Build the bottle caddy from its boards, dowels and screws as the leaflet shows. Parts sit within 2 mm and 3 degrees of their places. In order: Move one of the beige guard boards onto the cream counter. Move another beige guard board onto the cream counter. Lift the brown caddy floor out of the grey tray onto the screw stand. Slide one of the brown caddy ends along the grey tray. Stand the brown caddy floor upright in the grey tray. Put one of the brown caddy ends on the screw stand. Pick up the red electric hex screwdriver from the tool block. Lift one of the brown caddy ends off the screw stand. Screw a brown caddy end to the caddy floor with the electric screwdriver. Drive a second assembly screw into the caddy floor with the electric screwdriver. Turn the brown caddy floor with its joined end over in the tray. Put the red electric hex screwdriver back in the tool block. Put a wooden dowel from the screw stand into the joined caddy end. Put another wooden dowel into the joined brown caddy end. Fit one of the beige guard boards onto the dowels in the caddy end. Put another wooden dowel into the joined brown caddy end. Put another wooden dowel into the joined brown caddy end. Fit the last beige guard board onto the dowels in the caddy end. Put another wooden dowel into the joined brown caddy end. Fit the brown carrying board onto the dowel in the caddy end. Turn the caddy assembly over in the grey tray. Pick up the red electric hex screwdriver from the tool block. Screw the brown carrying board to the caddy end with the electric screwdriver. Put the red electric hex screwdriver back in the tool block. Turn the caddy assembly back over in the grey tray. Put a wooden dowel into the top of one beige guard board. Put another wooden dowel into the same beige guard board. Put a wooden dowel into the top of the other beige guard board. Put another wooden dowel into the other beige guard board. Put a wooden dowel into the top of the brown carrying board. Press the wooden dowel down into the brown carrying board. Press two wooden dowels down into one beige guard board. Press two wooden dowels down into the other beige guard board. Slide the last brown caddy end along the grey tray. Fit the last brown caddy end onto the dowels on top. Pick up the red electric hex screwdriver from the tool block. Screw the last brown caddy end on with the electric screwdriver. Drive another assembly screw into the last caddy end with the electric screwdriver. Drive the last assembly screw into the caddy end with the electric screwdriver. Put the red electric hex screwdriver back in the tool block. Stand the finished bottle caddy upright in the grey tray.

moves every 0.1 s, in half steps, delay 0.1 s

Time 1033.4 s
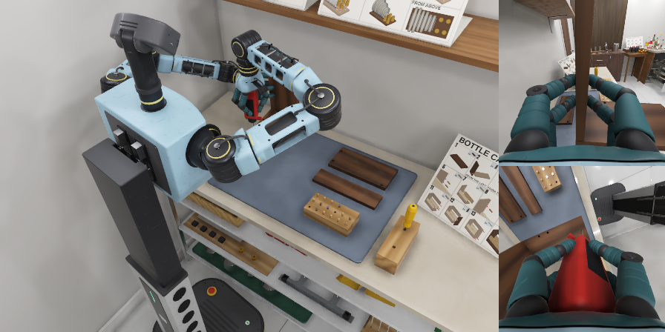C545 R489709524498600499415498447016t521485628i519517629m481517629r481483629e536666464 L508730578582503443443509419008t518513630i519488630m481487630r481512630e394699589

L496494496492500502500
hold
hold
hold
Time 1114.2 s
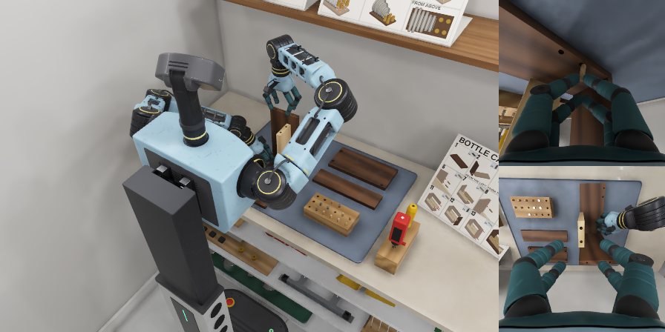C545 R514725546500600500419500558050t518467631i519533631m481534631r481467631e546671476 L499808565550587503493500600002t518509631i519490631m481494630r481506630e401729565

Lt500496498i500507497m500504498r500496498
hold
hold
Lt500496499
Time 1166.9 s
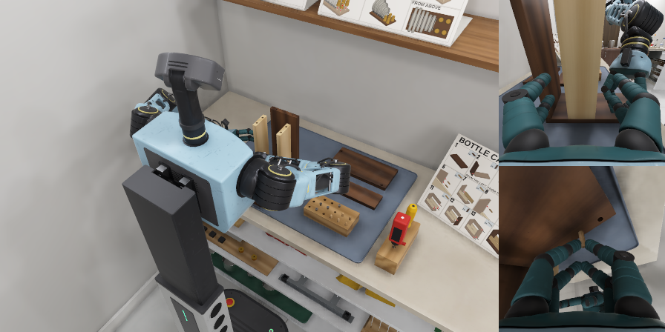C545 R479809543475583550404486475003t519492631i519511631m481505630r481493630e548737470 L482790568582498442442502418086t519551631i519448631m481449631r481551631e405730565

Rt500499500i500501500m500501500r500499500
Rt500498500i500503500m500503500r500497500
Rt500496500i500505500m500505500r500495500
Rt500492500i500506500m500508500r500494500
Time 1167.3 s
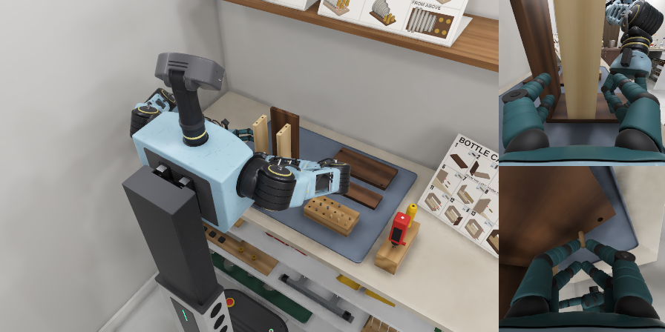C545 R479809543475583550404487475006t518491631i519513632m481507631r481492630e548738470 L482790568582498442442502418086t519551631i519448631m481449631r481551631e405730565

Rt500494500i500503500
Ri500500499r500496501
hold
Rm500502501
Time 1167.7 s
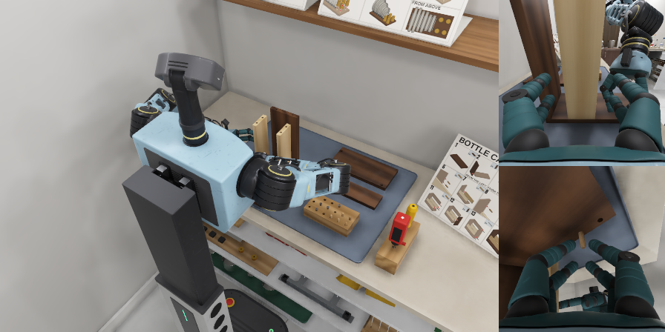C545 R479809543475583550404487475016t518484631i519516631m481514631r481486631e548738470 L482790568582498442442502418086t519551631i519448631m481449631r481551631e405730565

Ri500499500
R502496498t500501500m500501500
R502492498
R502486498
R500480496
R498482498494494494500
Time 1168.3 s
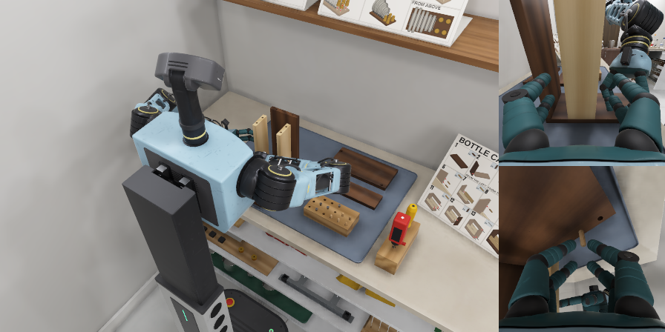C545 R479808543475583550404487475015t518485631i519515631m481515631r481485631e549737470 L482790568582498442442502418086t519551631i519448631m481449631r481551631e405730565

R494490500486486486500
R492496502478478478500
R490500502474474474500t500503500i500498500m500498500r500503500
R490500502474474474500t500506500i500495500m500496500r500505500
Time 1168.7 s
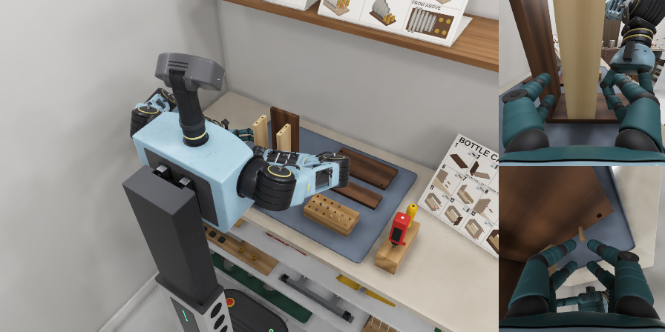C545 R478807543478588543405491470014t518485631i519515631m481515631r481485631e547733475 L482790568582499442442502418086t519551631i519448631m481449631r481551631e405730565

R490500502474476474500r500505500
R494498498480482482500t500506500i500495500m500496500r500505500
R496498498t500506500i500495500m500496500r500505500
R500502496496496496500i500495500m500496500r500505500
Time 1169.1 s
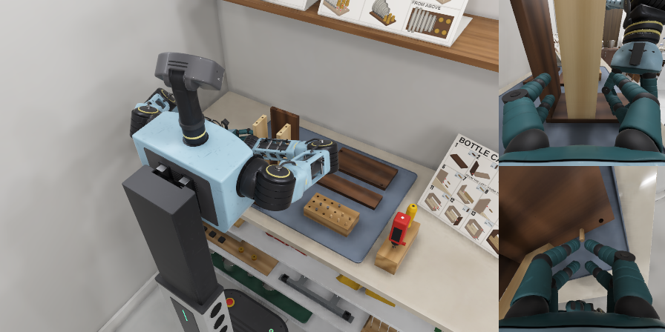C545 R477807544486595527410499457004t518491631i519511631m481512631r481490631e541728484 L482790568582498442442502418086t519551631i519448631m481449631r481551631e405730565

R500510496i500495500m500496500r500505500
R500516496m500496501r500503500
R500518498t500502499m500496500
R500520498t500505498i500495498m500496498r500505497
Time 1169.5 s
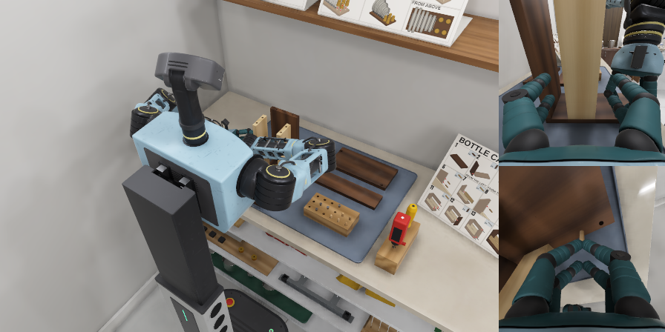C545 R477808544488596525410500455000t518495632i519507631m481508631r481494632e539728485 L482790568582499442442502418086t519551631i519448631m481449631r481551631e405730565

R500524498t500507497i500492496m500493496r500509495
R500526496
R500528496i500492496
R500520496
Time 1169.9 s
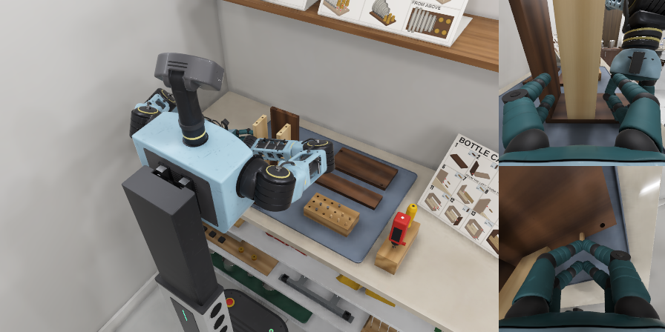C545 R477810544488596525411500455000t518496630i519507631m481507631r481495631e538729485 L482790568582499442442502418086t519551631i519448631m481449631r481551631e405730565

R500506496
R500494496
R500482496
R500480496
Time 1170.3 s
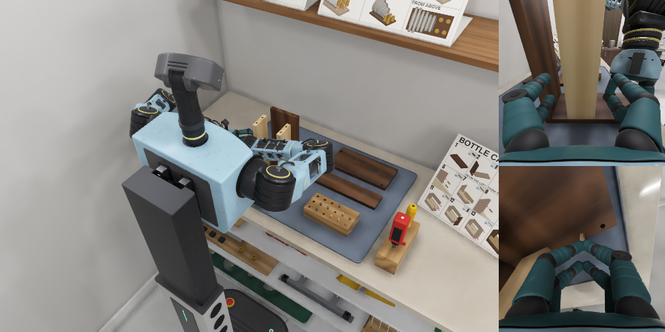C545 R477810544488596524411500455000t517497630i519507631m481507631r481495631e538729485 L482790568582498442442502418086t519551631i519448631m481449631r481551631e405730565

R500482496
Ri500489496m500492496r500509496
Rt501507497i500487494m500490495r500510495
Rt501508496i500486493m500489494r500512494
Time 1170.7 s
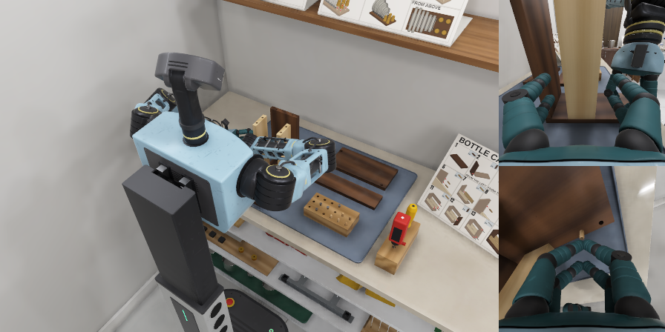C545 R477807544488596525410500456000t518497631i519508631m481507631r481495631e539728484 L482790568582499442442502418086t519551631i519448631m481449631r481551631e405730565

R500500498i500486493m500489494
hold
Ri500487494m500490495
Rt500502499i500495498m500498499r500503498
R498500496t500501499
Ri500495498
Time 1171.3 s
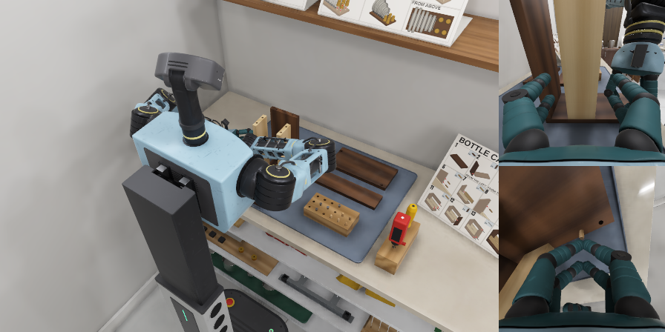C545 R477807544488596525410500456000t518496631i519508631m481508630r481495630e539728484 L482790568582498442442502418086t519551631i519448631m481449631r481551631e405730565

Ri500495498
Ri500496498
Rt500502499
hold
R498498492 L498494496502500500500t500499500i500501500m500502500r500498500
R488498478i500496498 L494476496508500500500t500495501i500507501m500507501r500492501
R476498464e498498502 L488464496518502498500t500499500i500501500m500501500r500499500e458468508
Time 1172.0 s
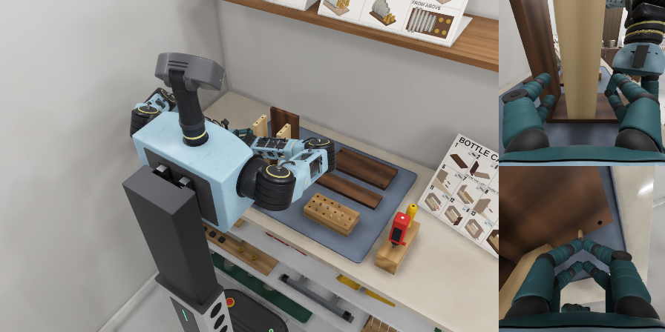C545 R476807543488596525410500456000t518495631i519508631m481508630r481495630e539728484 L482789568582499442442502418085t519551631i519449631m481450631r481550631e404730565

R464498450 L476472494534506498500t500501500m500499500r500501500
R460498446 L464488494548508496500
R462500448 L454500494560510496500
R468500454r500503499 L448506492568512494500
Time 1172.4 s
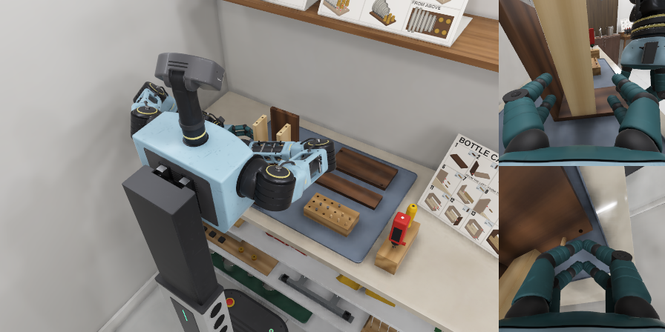C545 R471807536488596525410500456000t518495631i519508631m481508630r481495630e539728485 L477786568580510441441520422084t519550631i519450631m481450632r481550631e396723567

R476500464 L446506492572514493500
R482498474 L444506492574516493500
L444506492572520495500
Rt500501499 L442508492572524495500e440470478
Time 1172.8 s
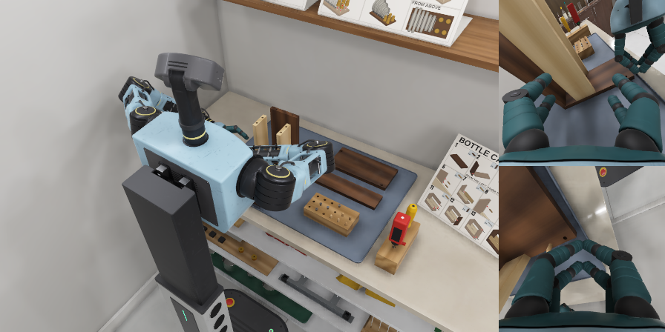C545 R466807530488596525410500456000t518495631i519508631m481508630r481495630e538730484 L468788567577532444437551442084t519551631i519450631m481450631r481550631e385716565

R500500496 L444508492570530497500e442474474
L444508492570534497500e448476474
L444508492568536500500
L446508492566538502500
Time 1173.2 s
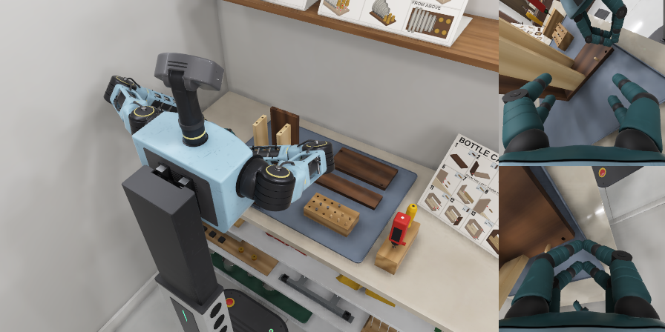C545 R466807530488596525410500456000t518495630i519508631m481508630r481495631e538730484 L458790566568553450431570480085t519551631i519450631m481450631r481550631e374711561

L446508490564540502500
L446508490562544504500
L444508492558548506500
L444510492556552508500
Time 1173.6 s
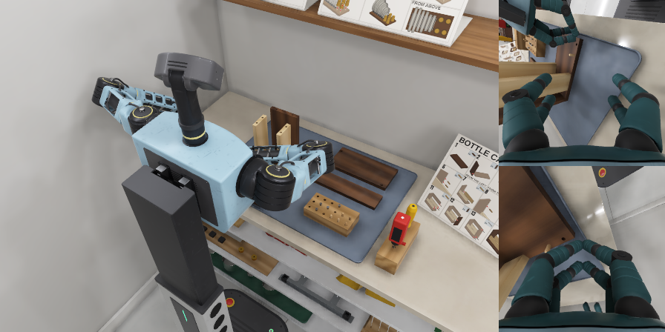C545 R466807530488596525410500456000t518495630i519508631m481508630r481495631e538730484 L448792565557571459431568524085t519551631i519450631m481450631r481550631e366707555

L446510490554554510500
L446510490552556512500
Rt500502499 L446510490550556512500
L444510490548558514500
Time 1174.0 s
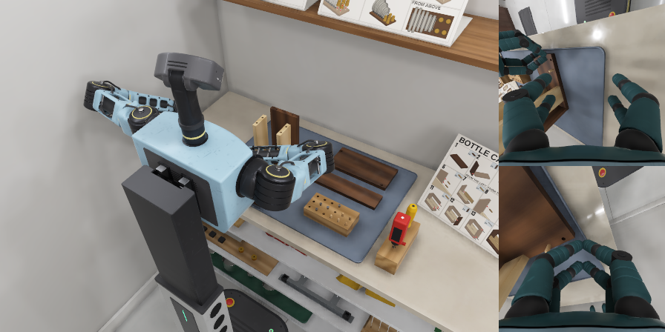C545 R466807530488596525410500456000t518495630i519508631m481508630r481495631e538730484 L438794564541586468442551564085t519551631i519450631m481450631r481550631e360706550

L444510490544560516500
L444510490540562520500
Rr500504498 L446510490536562522500
L448510490532560524500
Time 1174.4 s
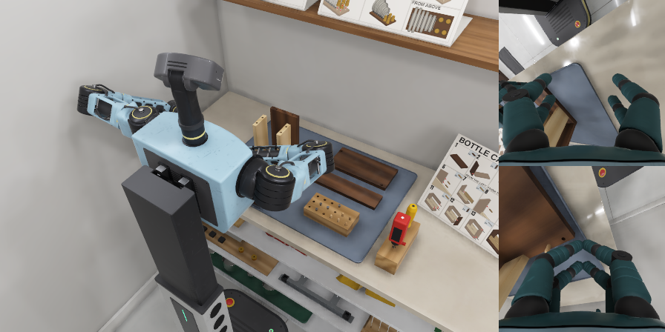C545 R466807530488596525410500456000t518495630i519508631m481508630r481495631e538730484 L428796563524595481467526591085t519551631i519450631m481450631r481550631e356706545

L452510490528556522500
L458510490526550520500
L464508492522542518500
L470506494518534516500
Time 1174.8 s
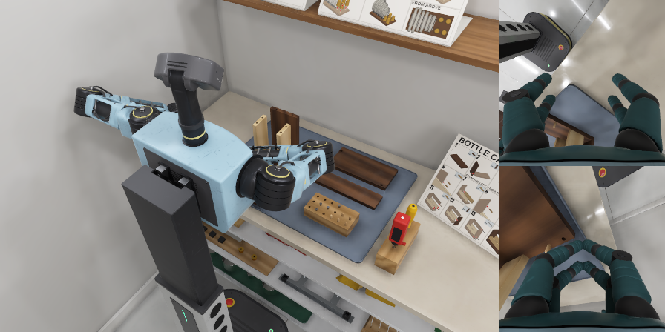C545 R466807530488596525410500456000t518495630i519508631m481508630r481495630e538730484 L420798563508599493496507600085t519551631i519450631m481450631r481550631e354706542

L478504494512526512500
L486502494508518508500
L492500496506510504500
hold
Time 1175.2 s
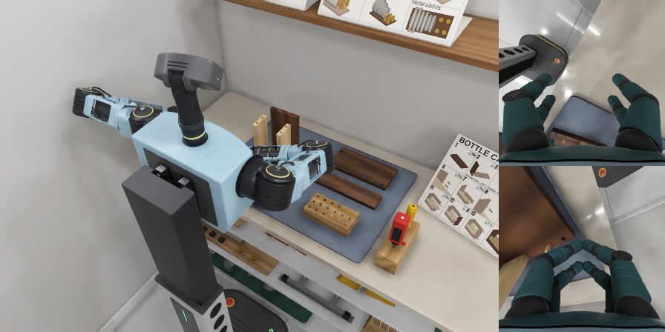C545 R466807530488596525410500456000t518495630i519508631m481508630r481495630e538730484 L416799562500600500511500599085t519551631i519450631m481450631r481550631e353706541

hold
hold
hold
B498496496
B492485486
